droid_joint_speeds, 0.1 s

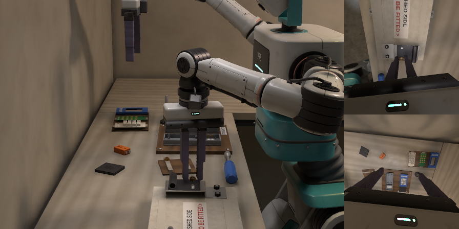R joints 131 23 -110 69 -54 101 -130, 499 -160 268, 0 0 -100, -13 -99 0, 128. L joints 99 75 -87 122 -82 98 143, 362 328 73, 0 0 -100, 100 10 0, 21. Torso joints 303. Base. Camera 471 1493 560, -5 -96 -28, -100 5 0

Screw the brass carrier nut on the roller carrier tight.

[0.00, 0.00, 0.00, 0.00, 0.00, 0.00, 0.00, 0.00, 0.00, 0.02, 0.00, 0.02, 0.00, -0.01, -0.03, 1.00, 0.000, 0.000, 0.000, 0.00]
